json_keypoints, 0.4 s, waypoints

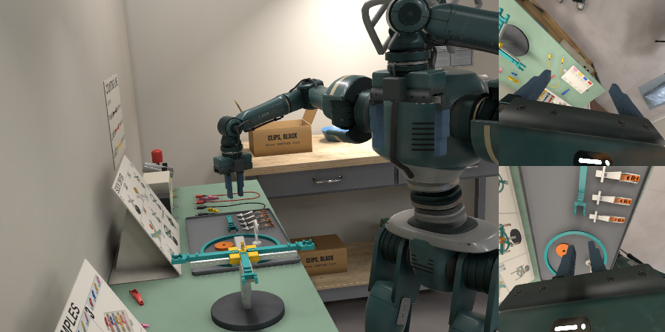R 193 -570 984, 0 0 -100, -98 20 0, 25. L 433 238 1272, 0 0 -100, 0 100 0, 110. Base. Camera 1218 805 1476, -60 -76 -23, -77 63 -7
{"right": {"points": [193.5, -569.1, 1104.1, 215.4, -574.1, 984.1, 171.6, -565.2, 984.1]}, "left": {"points": [432.9, 238.6, 1391.7, 432.9, 303.5, 1271.6, 433.1, 173.5, 1271.8]}, "base": [0.0, 0.0, 0.000]}

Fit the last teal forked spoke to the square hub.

{"right": {"points": [142.0, -674.7, 1037.4, 161.6, -686.4, 917.5, 122.7, -664.3, 917.4]}, "left": {"points": [433.0, 238.2, 1392.0, 433.0, 303.2, 1272.0, 433.2, 173.2, 1272.1]}}
